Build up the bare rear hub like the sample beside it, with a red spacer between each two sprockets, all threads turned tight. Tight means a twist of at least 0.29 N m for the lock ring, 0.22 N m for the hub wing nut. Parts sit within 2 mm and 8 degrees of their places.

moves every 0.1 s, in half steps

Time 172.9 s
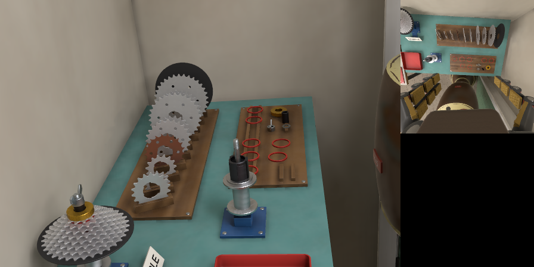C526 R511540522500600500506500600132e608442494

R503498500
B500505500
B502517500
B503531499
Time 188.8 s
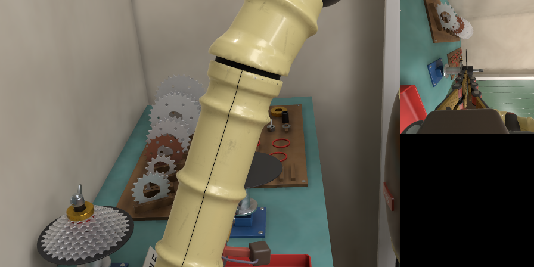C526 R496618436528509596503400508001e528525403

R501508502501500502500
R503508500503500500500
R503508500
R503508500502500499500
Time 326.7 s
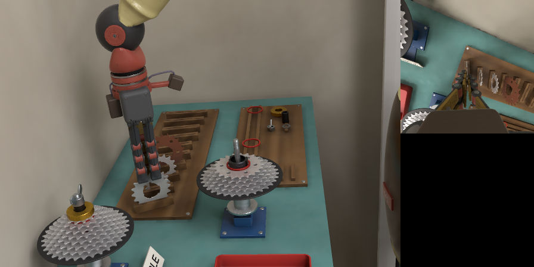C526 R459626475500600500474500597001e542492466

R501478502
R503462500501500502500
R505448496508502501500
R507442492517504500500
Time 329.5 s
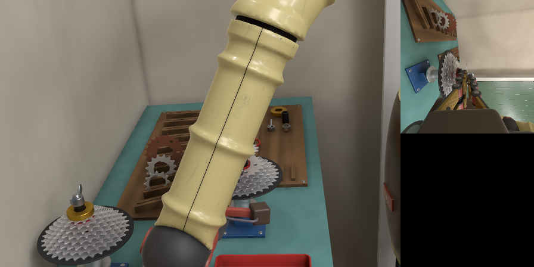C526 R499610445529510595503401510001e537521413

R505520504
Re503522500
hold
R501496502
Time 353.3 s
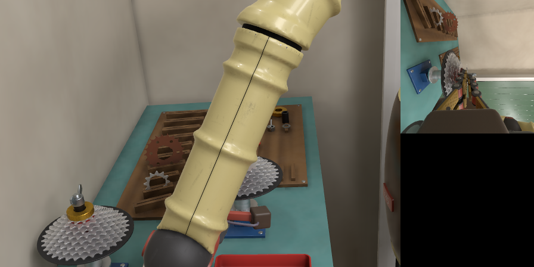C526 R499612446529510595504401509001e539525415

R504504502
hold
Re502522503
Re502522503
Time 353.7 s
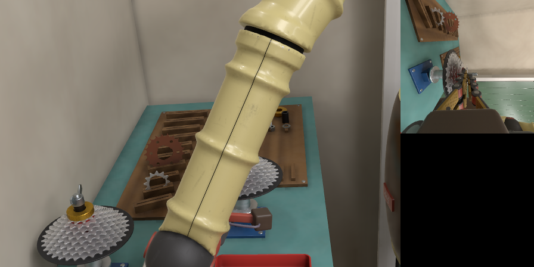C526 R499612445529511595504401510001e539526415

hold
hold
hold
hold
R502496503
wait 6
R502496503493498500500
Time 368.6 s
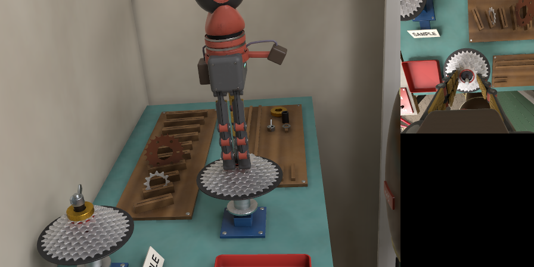C526 R502609456501600500516499599050e582473458

R501470502500498500500
R495446506500494500500
R482426516500490500500
R462438533498486501500
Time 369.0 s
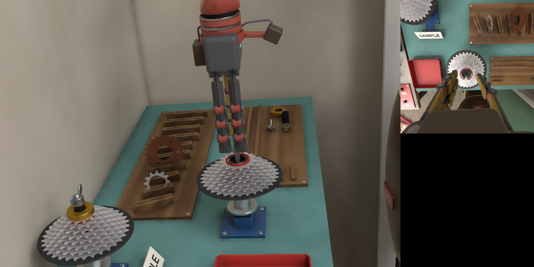C526 R501602456501600501513499599051e585469458

R438474551497484500500
R425512561499484498464
R422536563500486500500
R427542562500486503500
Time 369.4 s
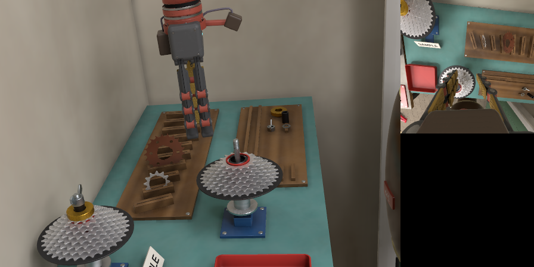C526 R485600468501600499500501600050e571473462

R430542560500484503500
R430542560500484503500
R430544560500484503500
R438554554501484504500
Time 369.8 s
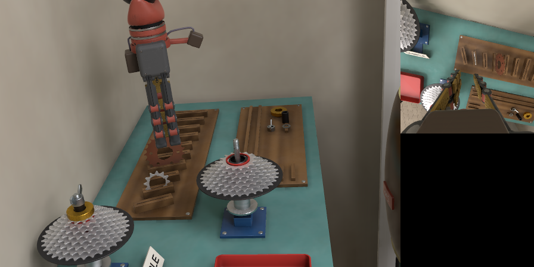C526 R470608480502600498489502599034e554483469

R451566539501484504500
R474566522500488503500
R492552509502494503500
R501530502502498503500
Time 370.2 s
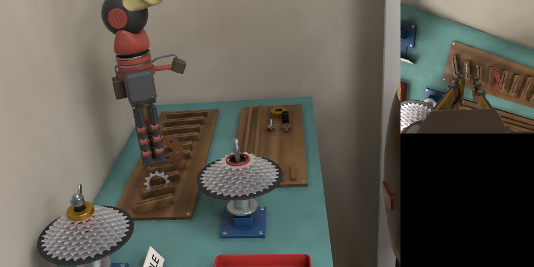C526 R461624487502600498479503598015e544493472

R503510498
hold
hold
hold
hold
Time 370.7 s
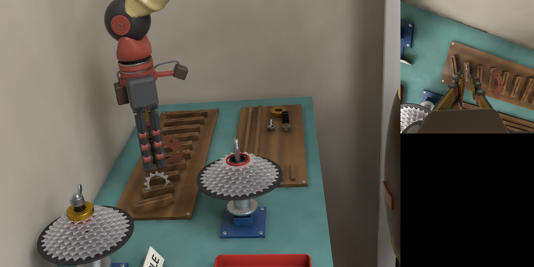C526 R461625487501600498479502598015e544494472

hold
hold
R502496499
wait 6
R503506500501498502500
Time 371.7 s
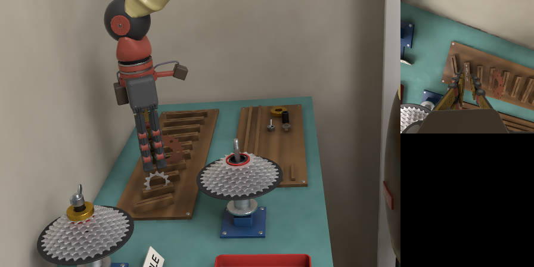C526 R461625487501600498479502598015e544494472

R503514498
R503518498503500500500
R500514500503500500500
R502508499
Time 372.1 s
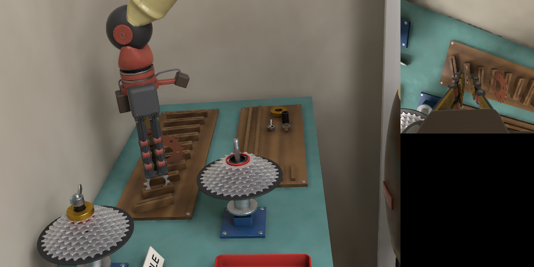C526 R461629486500600500478500598015e543495472

hold
R503496500e497512500
R501494502500500500486
hold
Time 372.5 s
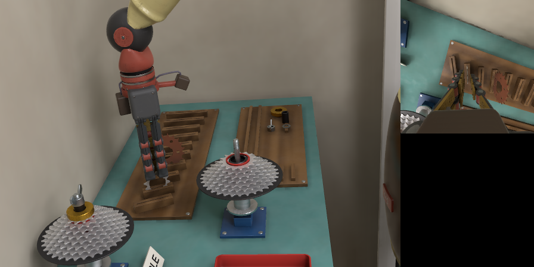C526 R461630486500600500478500598015e543497472

hold
R503498500
hold
hold
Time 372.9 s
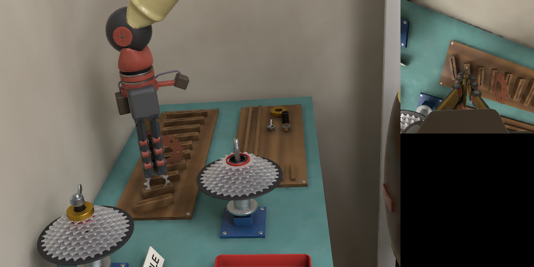C526 R461630486500600500478500598002e543496472

hold
hold
hold
hold
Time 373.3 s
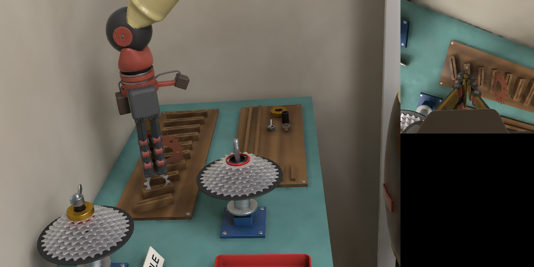C526 R461630486500600500478500598001e543496472

R503494500
R503480500
R502462499501500502500
R502448496508502501500
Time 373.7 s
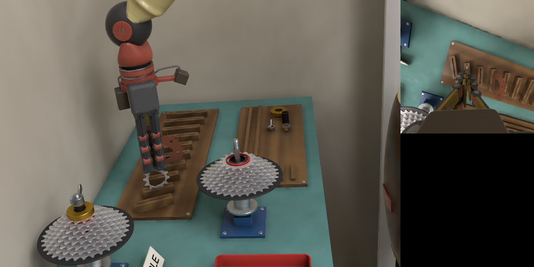C526 R461626486500600500478500598001e545494471

R507442492517504500500
R511444484526508498500
R515448476533510498500
R523458470538510497500
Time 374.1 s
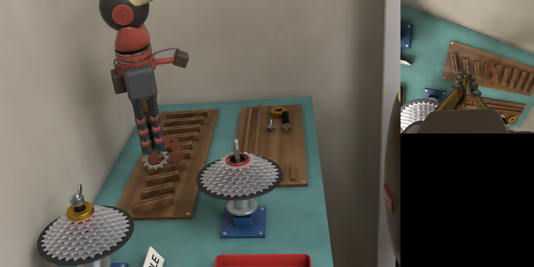C526 R463614483500598518483482597001e550487464

R530464467538510497500
R535470464536510498500
R537472463536510498500
R538478464536510498500
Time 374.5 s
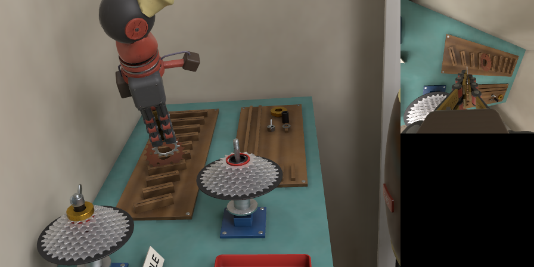C526 R470608475503590544490457590001e554486453

R538482464536512498500
R539482461536512498500
R539482461536510498500
R538484464536510498500
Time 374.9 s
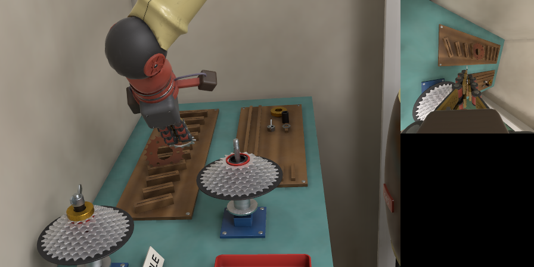C526 R478604466508575566496434575001e553489443

R539484466536510498500
R540484467536512498500
R540484467536512498500
R538486467535512496500
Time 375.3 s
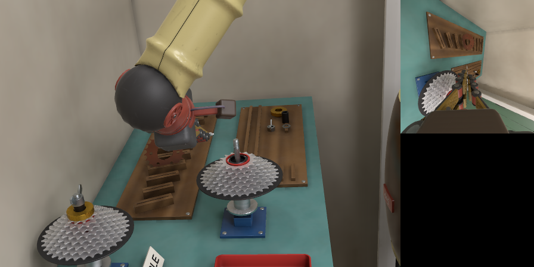C526 R485601459514558581501419558001e550495433

R538486467535510496500
R539486469536510498500
R540490470536512498500
R540500470538512497500
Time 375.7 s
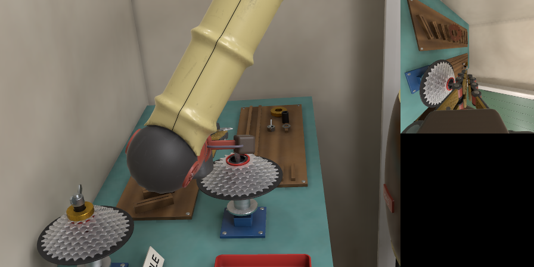C526 R494598451522532592504405532001e546504423

R537512473536510498500
R528530481526508498500
R517544492517506500500
R510544500509504498500
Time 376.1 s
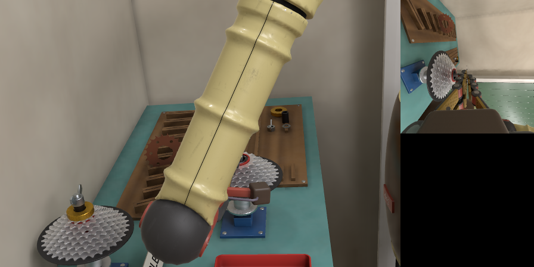C526 R499605446528512595504401511001e540518416

R505538504
R504520502
hold
hold
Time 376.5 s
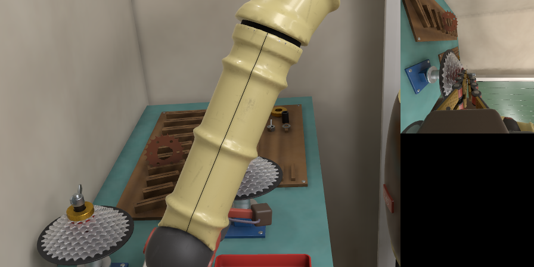C526 R499610446529510595503401510001e539523415

hold
hold
hold
R501498504
hold
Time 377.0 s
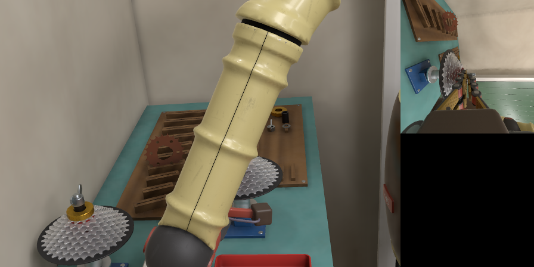C526 R499610446529511595503401510001e539523415

hold
hold
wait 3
R501494502492500503500
R502492499479500506500
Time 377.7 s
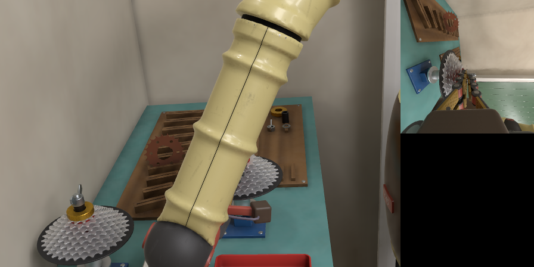C526 R499610446529513595504401512001e539522416

R502492499476500505500
R503496500484500505500
R501500502492500503500
hold
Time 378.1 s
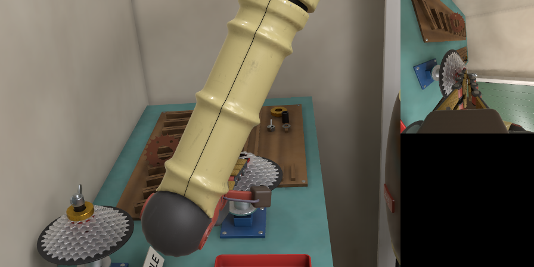C526 R499610446528525593507403524001e542515418

hold
hold
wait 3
R504496502
hold
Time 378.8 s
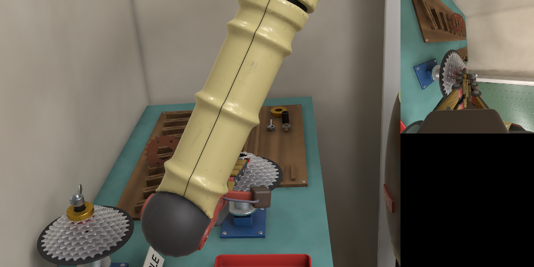C526 R499610446528525593507403524001e542515418

hold
hold
R501496502500500500510
R501496502500500500503
R502496503492500503500
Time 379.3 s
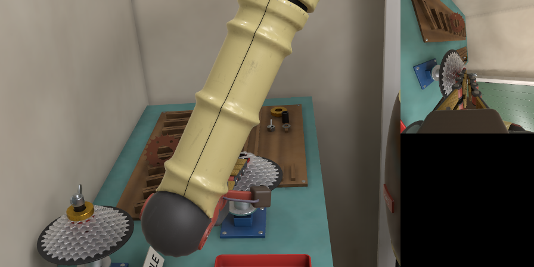C526 R499610446528526593507403525004e542515418

R504496505478500507500
R504494505469500508500
R505492504467500510500
R502494503466502511500
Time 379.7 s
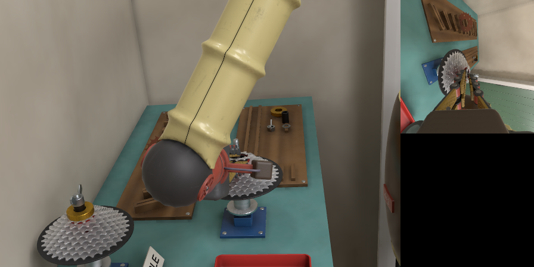C526 R500609446525547585513412545008e547504423

R501494502466502511500
R500492497474500509500
R497484490486500505500
R496482485490502503500
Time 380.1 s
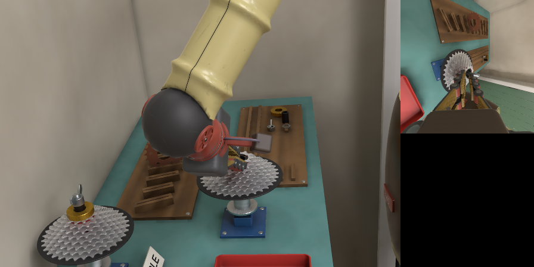C526 R499608445522561576518421559008e553496428

R496480488484502505500
R500478497477504510540
R505474506471504512540
R507474512467504512540
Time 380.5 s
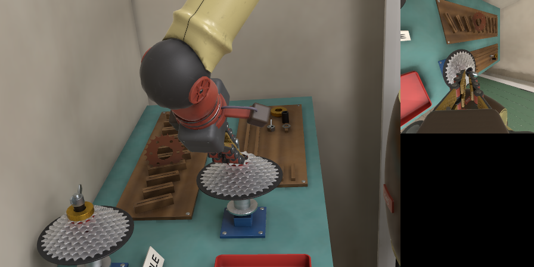C526 R499603444519576563524435572008e559487434

R508476517465504514540
R507480522467506512540
R508480524467506512540
R508482524467504512540
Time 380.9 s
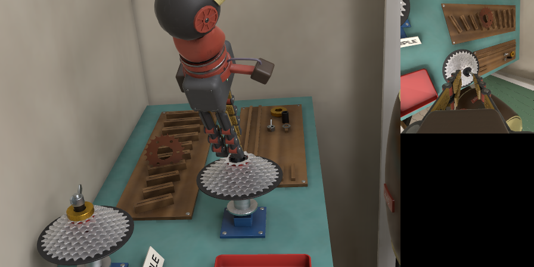C526 R500600448514589543532455583032e571477445

R510486527467504512538
R510494527466504511500
R508504524466504511500
R506512518468504511500
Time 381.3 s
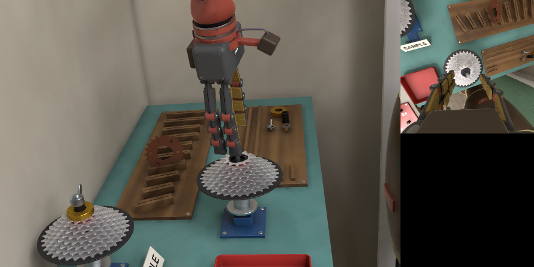C526 R501599454506598518537481591068e582472454

R507516512471504512500
R506516508477504510500
R502518506485504506500
R502516503492502503500
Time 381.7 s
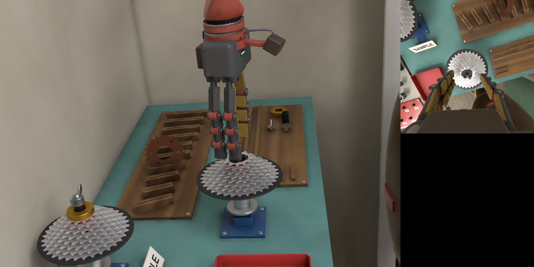C526 R502604455500600500541500591070e586472458

hold
hold
hold
hold
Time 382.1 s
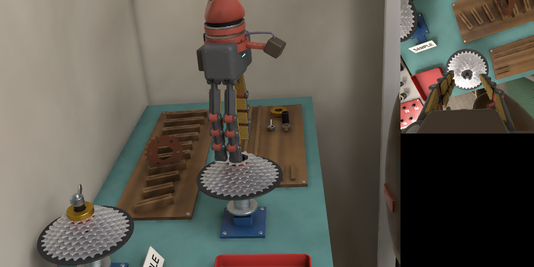C526 R502605455500600500540500591070e586472458

hold
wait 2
R501480502500498500500
R502462506500494500484
R509450526500482500500
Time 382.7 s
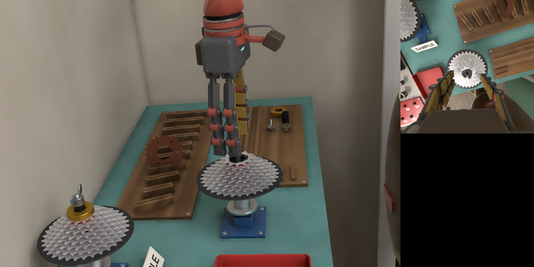C526 R502601456499600500538500592070e588471458

R517452547500472500500
R521478569500468500500
R526508585500466500500
R528526591502464499500
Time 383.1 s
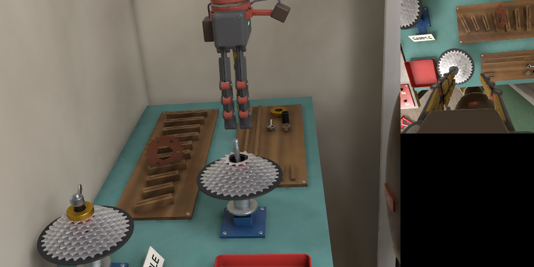C526 R505596467499600499519501598066e593469461

R528528591502464499500
R530528590502464499500
R530528590503464500500
R527526590503464500500
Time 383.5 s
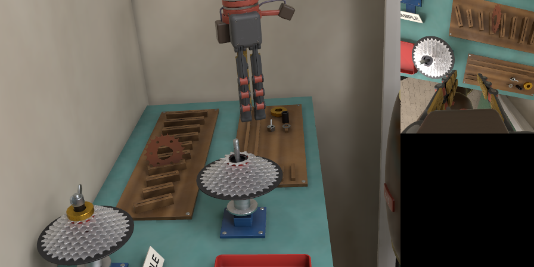C526 R511603489499600499488501599054e591470466

R527526590503464500500
R528528591503464500500
R530528590503464500500
R529526588503466500500
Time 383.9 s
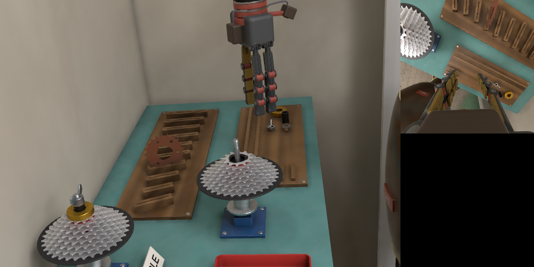C526 R517609508499600499462501592054e588472472

R529528588503466500500
R529528588502464499500
R529528588503464500500
R529526588503464500500
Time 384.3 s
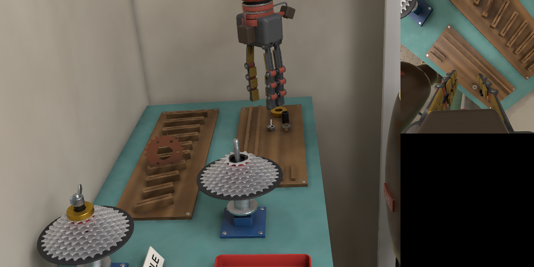C526 R523615528499600498438501579054e584476481

R529526588504464499500
R526526588504464499500
R527528587503464500500
R527528587503464500500
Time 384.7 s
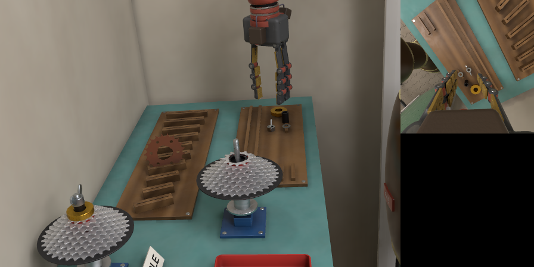C526 R528622547500600499419500559054e581481493

R529528586503464500500
R526532578503466500500
R521536564503470500500
R513538538503480500500
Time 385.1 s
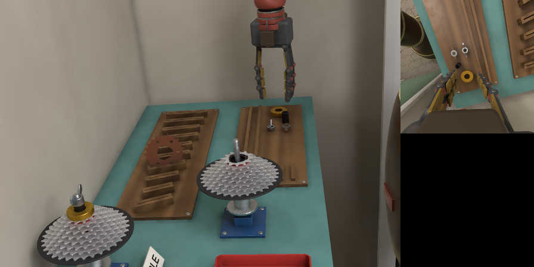C526 R533629565500600499407500537054e579487505

R507534512503490500500
R502518499
R502504496502498499500
hold
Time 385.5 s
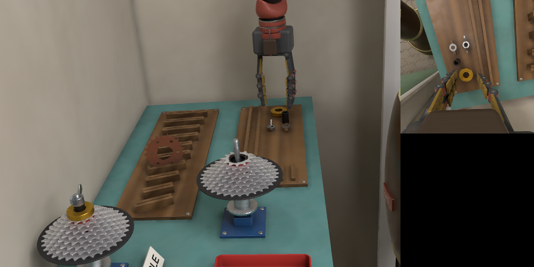C526 R534634566500600499405500532054e578490507

hold
hold
hold
R501496494
hold
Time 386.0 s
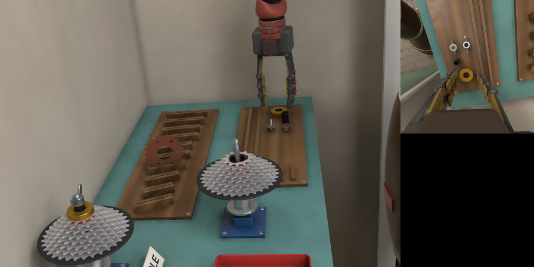C526 R534634566500600500405500532054e578490507

R501498494
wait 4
R502496499
hold
hold
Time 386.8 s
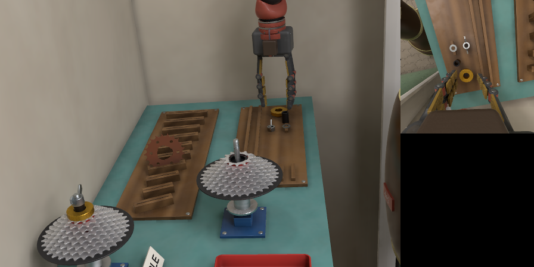C526 R534634566500600500405500532054e578490507

R504504499
R504514499
R504518499503502500500
R504514499
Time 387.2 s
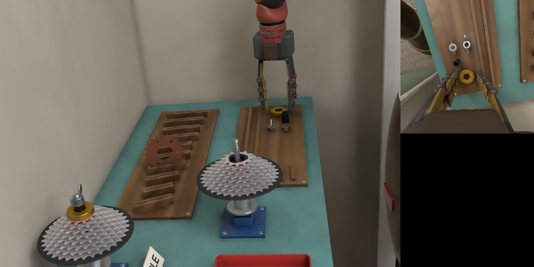C526 R534637566500600500405500532054e577492508

R505506496
R503500498500500500500
hold
R502496499500500500483
hold
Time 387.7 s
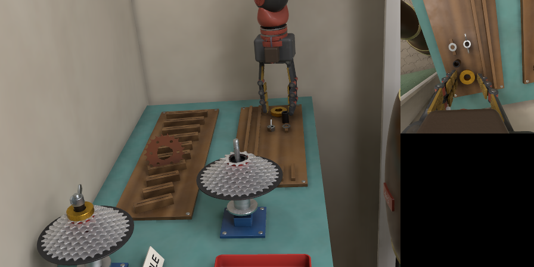C526 R535639566500600500405500533054e577493508

hold
hold
hold
hold
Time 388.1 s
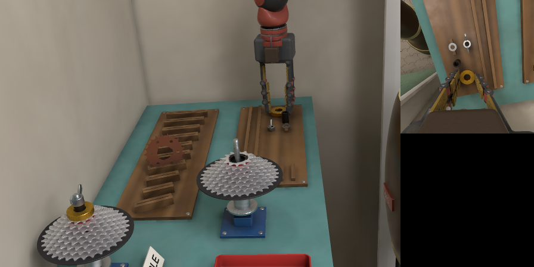C526 R535639566500600500405500533040e577493508

hold
hold
R500494497500500500495
R500478497500498500500
R500460493500494500500
